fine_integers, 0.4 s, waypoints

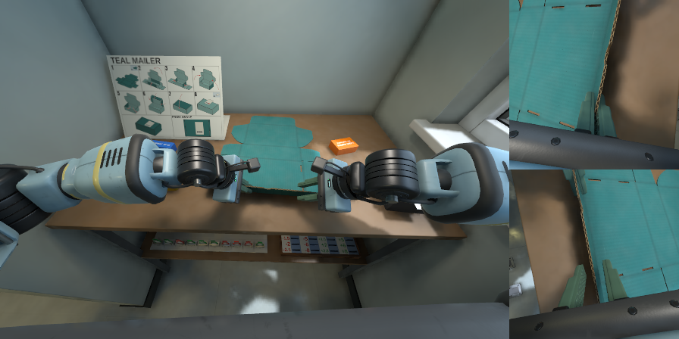R 465 -146 67, 40 44 -80, 91 -14 38, 26. L 498 6 43, 29 -44 -85, -91 14 -39, 3. Base. Head -2 49. Camera 210 -3 455, 66 -3 -75, -4 -100 0
46528,-14559,6690,-21243,-20362,-9736,2624,49823,604,4304,18431,-23342,8540,260,0,0,0,-394,8490

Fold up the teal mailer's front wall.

48065,-12984,4212,-21269,-20304,-9660,35,49765,609,4160,18410,-23272,8553,0,-48,-32,-3,-382,8487
